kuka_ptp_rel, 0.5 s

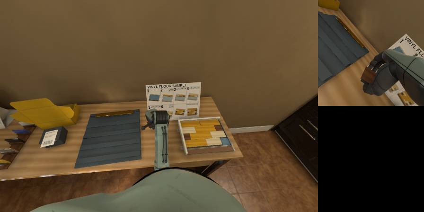R joints -24 7 120 12 -90 -18, 512 259 968, 4 -1 -100, 70 72 2, 52, tips 19 20 149, 31 92 150, 8 92 150, -13 52 68. Torso joints 705. Base. Head 23 49. Camera 102 30 1683, 61 26 -75, 39 -92 0

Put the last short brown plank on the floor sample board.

PTP_REL {A1 17.45, A2 -0.60, A3 2.03, A4 8.99, A5 -4.95, A6 -11.05}
GRIP(37.3)
